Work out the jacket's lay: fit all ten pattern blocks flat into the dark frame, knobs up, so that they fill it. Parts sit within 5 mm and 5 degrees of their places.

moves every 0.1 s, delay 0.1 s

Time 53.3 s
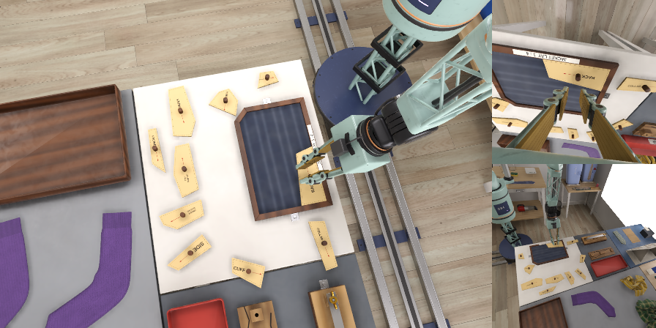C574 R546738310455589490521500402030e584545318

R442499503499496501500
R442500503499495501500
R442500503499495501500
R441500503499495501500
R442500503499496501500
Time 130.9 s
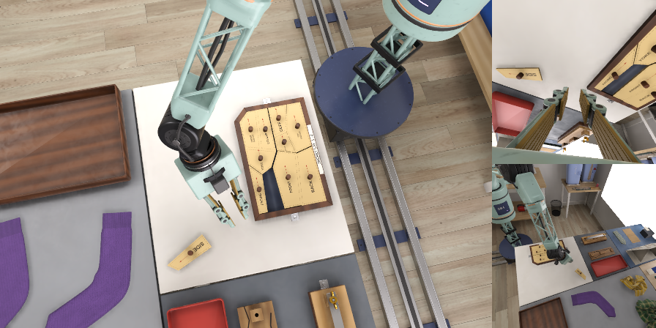C574 R495736279529586458585498553030e525568356

R456500464497505501500
R458501465497505501500
R463504469496505502500
R469507475496504502500
R478511482
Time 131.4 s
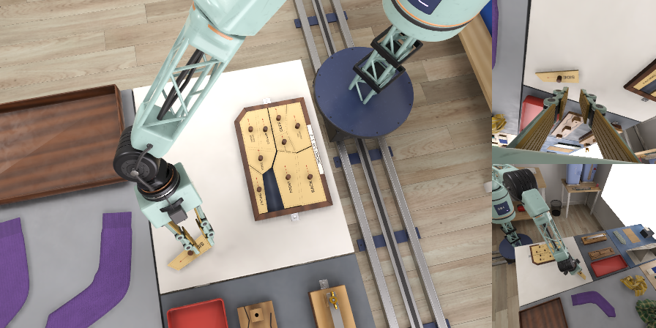C574 R473737262527585456588497548030e522587353

R486515488497503501500
R494518493
R497520496
R498517498
R500513500
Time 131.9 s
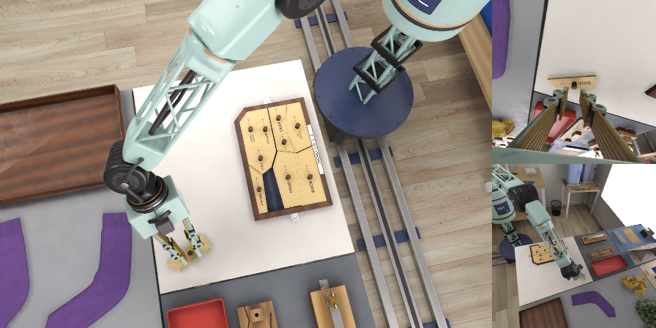C574 R466744257526585453589498546030e520602353

R500506500
hold
hold
hold
R500500500500500501470
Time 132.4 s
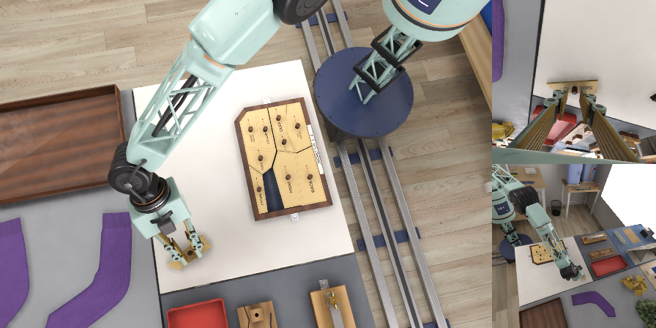C574 R466748256525584452589500545030e520604353

hold
R500500500500500500500
hold
R500500500
hold
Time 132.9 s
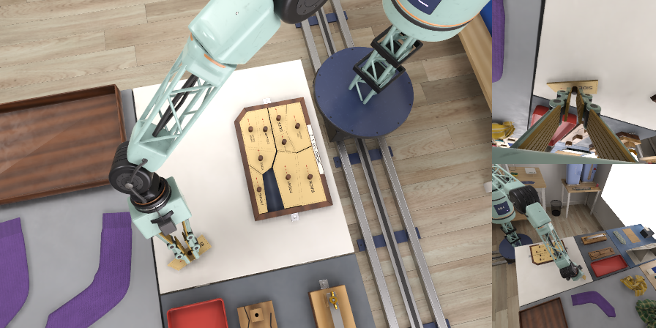C574 R466748256524584452589500545013e520603353

R500496500
R500485500
R501476501500502500500
R505475505500506500500
R511481507500510500500
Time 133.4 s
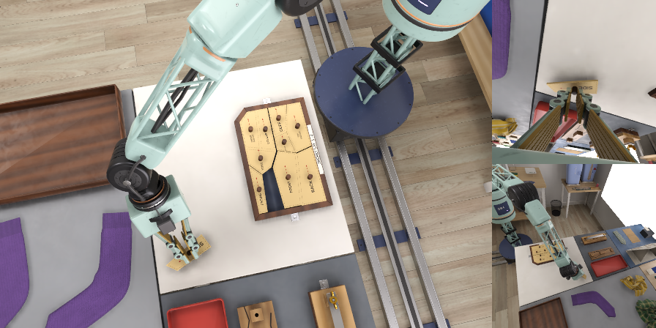C574 R466742257523584451590500544013e520597353

R516488511501514499500
R519493514502517499500
R520497515502518499500
R520498515501518499500
R519499514501517499500
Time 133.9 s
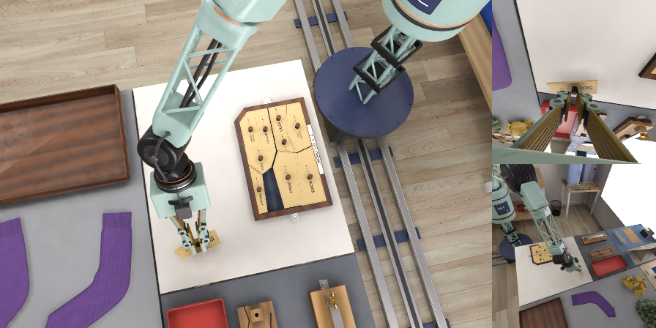C574 R474736262509584446598501518013e525574353

R518500513502516499500
R516500511502515499500
R515501510502514499500
R514500510501513500500
R514501510501513500500
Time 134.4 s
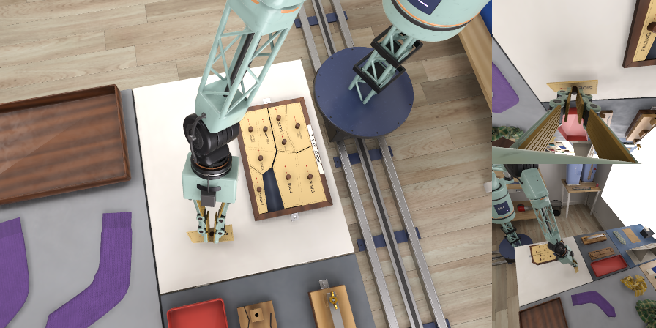C574 R484736269492584446599500485013e533560350

R513501510501513500500
R513500510501512500500
R513500510501513500500
R513500510501513500500
R513501509501513500500
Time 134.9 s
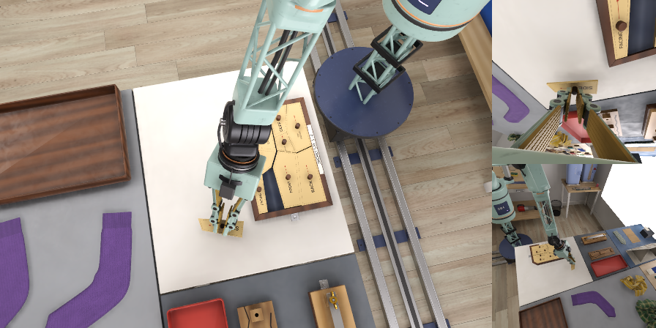C574 R490736274481584449594500465013e538556347

R514500510501514500500
R515500511501515500500
R516500512500516500500
R517500512501518500500
R518500513501519500500
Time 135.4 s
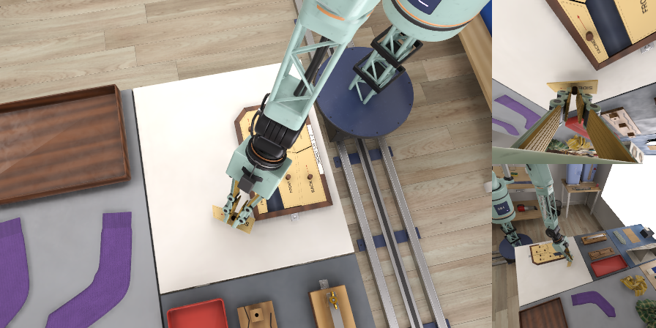C574 R498736280469584455582499442013e546552341

R519501514502520500500
R519500515501520501500
R519500514501520501500
R519500514501520501500
R519500514502520500500
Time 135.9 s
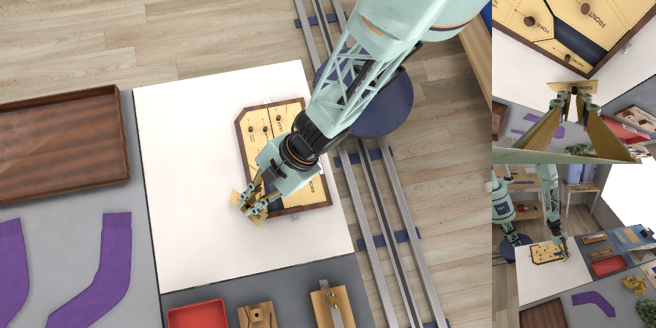C574 R508736287456584468557498418013e558549332

R519500514502521501500
R519500513502521501500
R519501513501520501500
R519500514501520500500
R517502513501519500500
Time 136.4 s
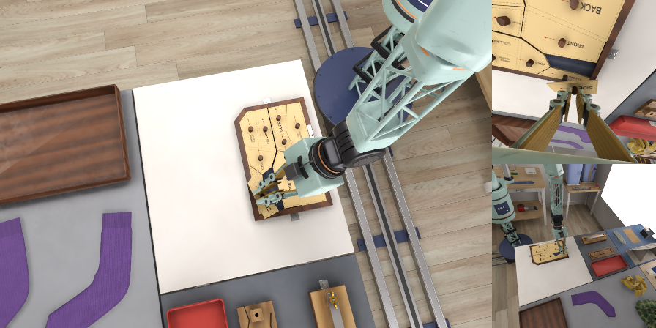C574 R518736294448584486525499403013e572549322

R515505510501516500500
R510510507501512500500
R506514504500508500500
R503514501500504500500
hold
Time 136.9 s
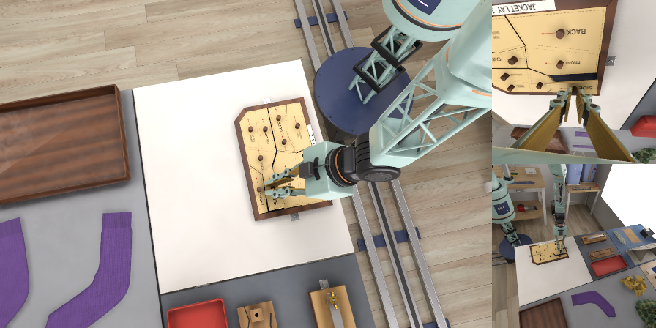C574 R525740299446584500499500400013e579552317

R500502500
hold
hold
hold
R500503500
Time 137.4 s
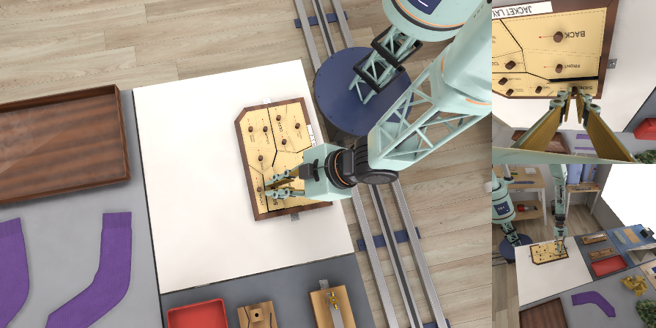C574 R525742300446584501499500400013e579554316

R500506499
R500508499
R500507500
R500505500
R500503500499500500500
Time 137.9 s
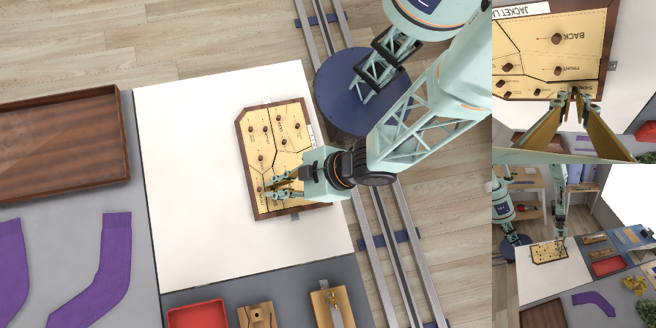C574 R525745299446584501498500400013e579557315

R500502500
R500502500
hold
hold
hold
